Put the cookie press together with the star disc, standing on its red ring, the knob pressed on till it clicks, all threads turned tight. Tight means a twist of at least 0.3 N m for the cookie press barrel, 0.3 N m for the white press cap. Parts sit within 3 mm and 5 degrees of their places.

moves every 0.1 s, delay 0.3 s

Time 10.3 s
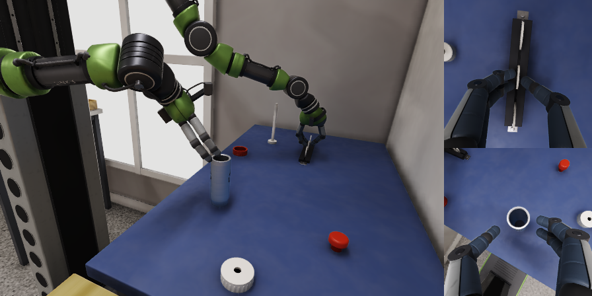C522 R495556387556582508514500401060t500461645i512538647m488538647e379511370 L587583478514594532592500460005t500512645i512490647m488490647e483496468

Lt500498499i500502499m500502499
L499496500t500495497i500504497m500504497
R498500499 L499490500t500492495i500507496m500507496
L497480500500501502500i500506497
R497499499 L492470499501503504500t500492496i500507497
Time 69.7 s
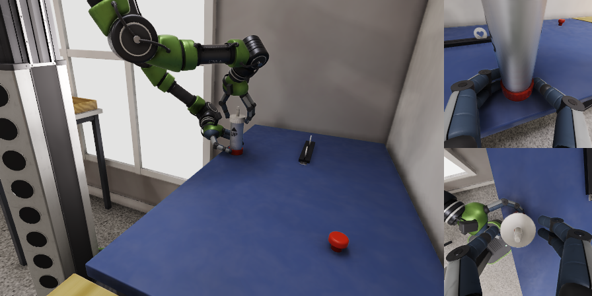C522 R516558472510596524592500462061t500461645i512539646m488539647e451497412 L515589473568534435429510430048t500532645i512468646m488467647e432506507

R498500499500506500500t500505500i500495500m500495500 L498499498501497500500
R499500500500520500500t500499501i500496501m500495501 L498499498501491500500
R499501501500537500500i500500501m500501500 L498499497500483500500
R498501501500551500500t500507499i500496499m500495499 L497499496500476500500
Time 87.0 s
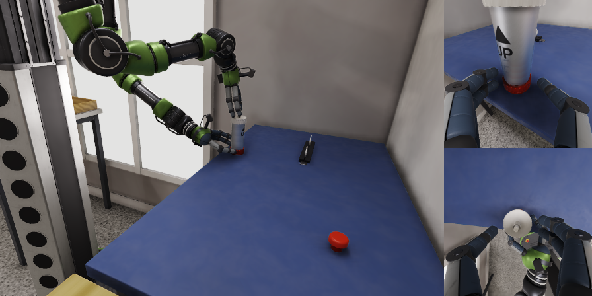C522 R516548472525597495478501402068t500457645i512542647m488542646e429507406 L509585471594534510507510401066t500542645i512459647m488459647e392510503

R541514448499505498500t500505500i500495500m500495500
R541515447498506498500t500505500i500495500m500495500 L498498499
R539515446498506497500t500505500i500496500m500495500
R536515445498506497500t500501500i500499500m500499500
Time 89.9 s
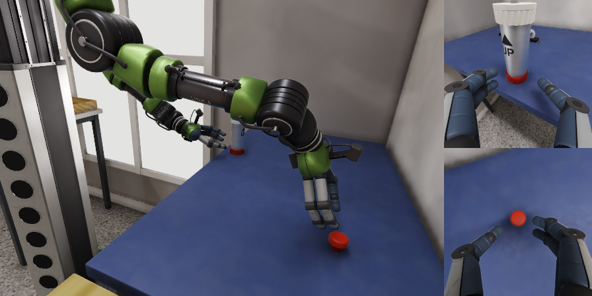C522 R556575353536590475443500418047t500467645i512532647m488532647e446501377 L503582470594534510507510401066t500542645i512459647m488459647e385509507

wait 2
R502507499
R505515497
R509523495
R510524494
R508521494
R505515495t500504500i500496500m500496500
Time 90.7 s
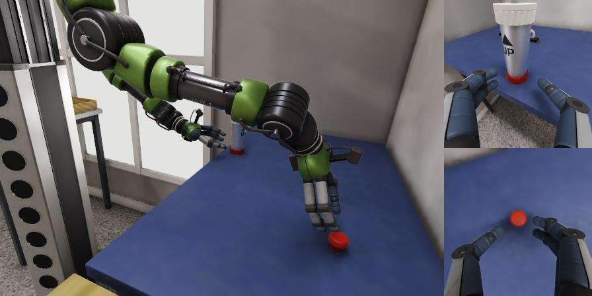C522 R558578352536590475443500418047t500467645i512532647m488532647e450499376 L503582470594534510507510401066t500542645i512459647m488459647e385509507

R502509497t500511500i500488500m500488500
R500504499t500511500i500488500m500488500
Rt500511500i500488500m500488500
Rt500503499i500498499m500497499
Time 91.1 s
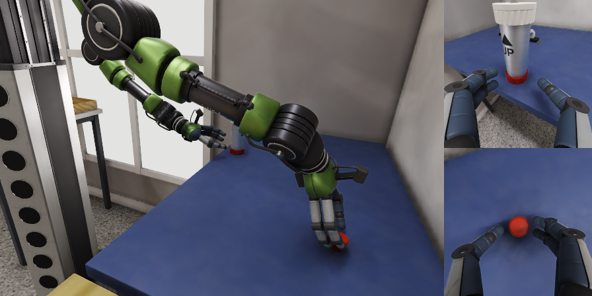C522 R560585350536590475443500418044t500469645i512530647m488530647e457495373 L503582470594534510507510401066t500542645i512459647m488459647e385509507

Rt500514495i500491497m500489496
Rt500525489i500483493m500481492
Rt500521491i500485494m500483493
Rt500521491i500483494m500481493
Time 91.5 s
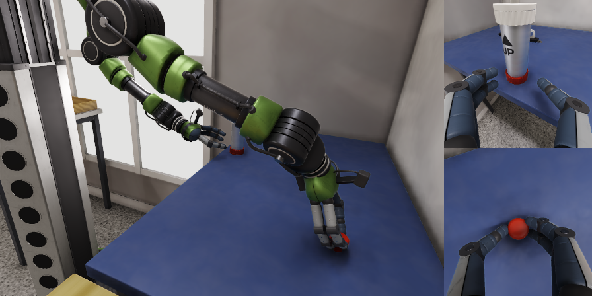C522 R561586350536590475443500418028t500477645i512521647m488522647e458494373 L503582470594534510507510401066t500542645i512459647m488459647e385509507

R499493502
R498481504500499500500t500520492
R494471515500496500500
R487468531500492500500
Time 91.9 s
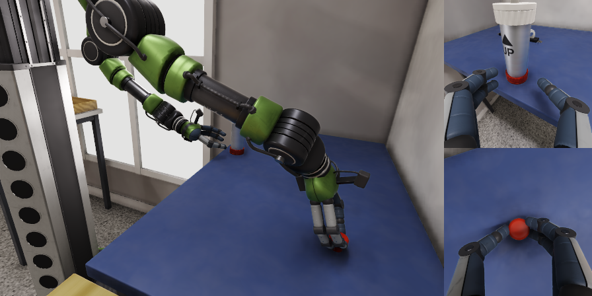C522 R561586350536590475443500418025t500479644i512520646m488522646e458494373 L503582470594534510507510401066t500542645i512459647m488459647e385509507

R480471547500488500500
R477474557499486500500t500523490i500481493m500478492
R476477561500485500500t500526488i500479492m500476491
R476479563500484500500t500529486i500477490m500473489
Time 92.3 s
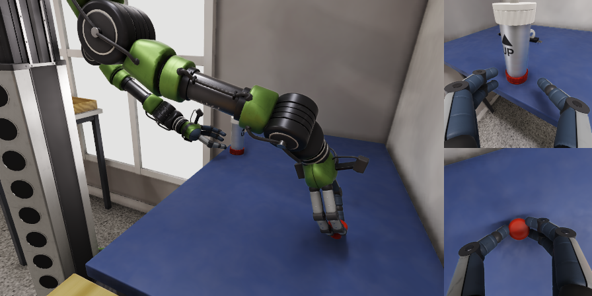C522 R559578356537590477448500415025t500479644i512520646m488522646e448501378 L503582470594534510507510401066t500542645i512459647m488459647e385509507

R476480562500484500500
R476480562500484500500
R476479562500484500500
R476479563501484500500
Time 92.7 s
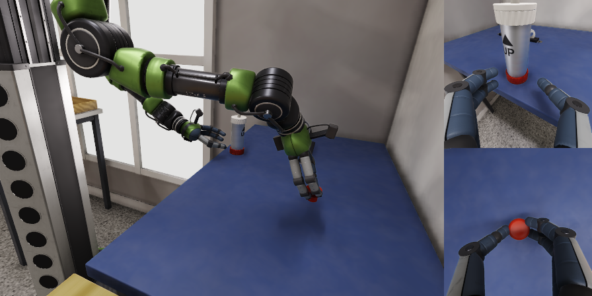C522 R551570377541590484464500407024t500479644i512520646m488522646e437506384 L503582470594534510507510401066t500542645i512459647m488459647e385509507

R476480562501484500500
R476480562501484500500
R476480562500484500500
R476480562500484500500
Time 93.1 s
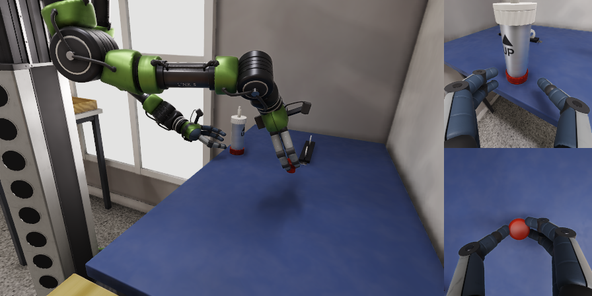C522 R544563398543590491481499402024t500479644i512520646m488522646e429508389 L503582470594534510507510401066t500542645i512459647m488459647e385509507

R476480562500484501500
R476479562501484501500
R476479562501484501500
R476479562501484500500
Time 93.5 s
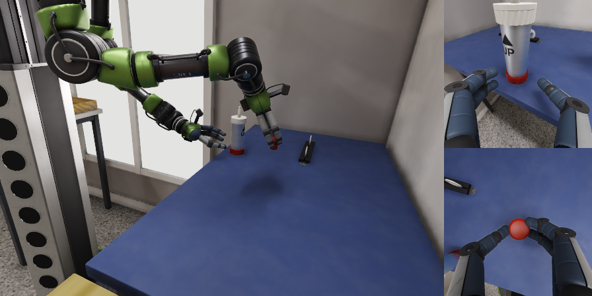C522 R536557420544590499500499400024t500479644i512520646m488522646e425509392 L503582470594534510507510401066t500542645i512459647m488459647e385509507

R477480562501484500500t500525488i500479492m500475490
R477480562500484500500t500525489i500480492m500476490
R477479561500484500500i500479492m500475490
R477479561500484500500t500520492i500483494m500479493
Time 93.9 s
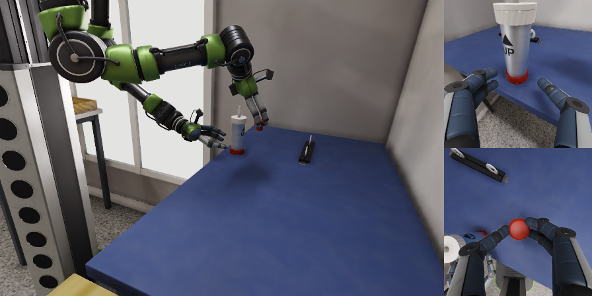C522 R528550441543590508518499402024t500479644i512520646m488522646e425509395 L503582470594534510507510401066t500542645i512459647m488459647e385509507

R478481555501486500500i500484495m500480493
R481484547501488500500t500521492i500483494m500479492
R486489532501491500500t500520492i500484494m500480492
R492494518m500480493
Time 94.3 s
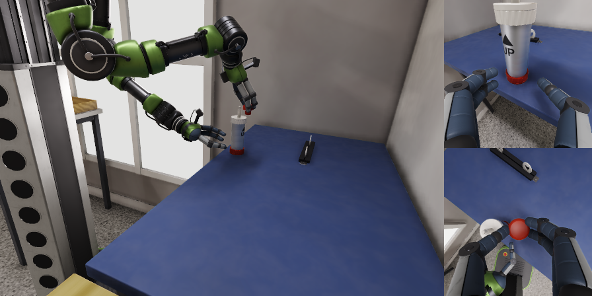C522 R521543462541590515536499407025t500479644i512520646m488522646e429508400 L503582470594534510507510401066t500542645i512459647m488459647e385509507

hold
hold
hold
hold
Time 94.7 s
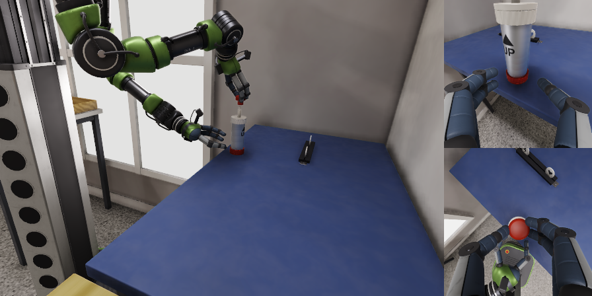C522 R517540473539590519545499411025t500479644i512520646m488522646e430507403 L503582470594534510507510401066t500542645i512459647m488459647e385509507

R499499499
R499499498
hold
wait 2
R499501499
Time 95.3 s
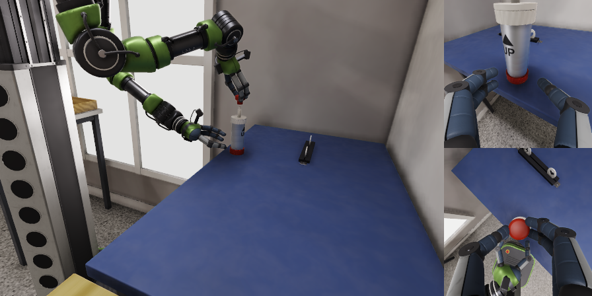C522 R517540473539590520545500411025t500479644i512520646m488522646e430507403 L503582470594534510507510401066t500542645i512459647m488459647e385509507

R499503498
R499506498
R499509499
R499511499
R499513500
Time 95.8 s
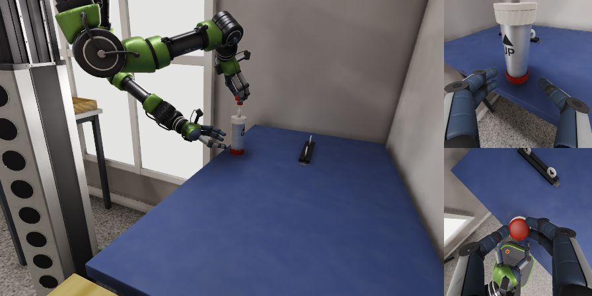C522 R517541472539590520545500411025t500479644i512520646m488522646e430507403 L503582470594534510507510401066t500542645i512459647m488459647e385509507

R499513500
R499512500
R499514499500500501500t500521492i500482494m500478492
R499518499t500524490i500480492m500476490
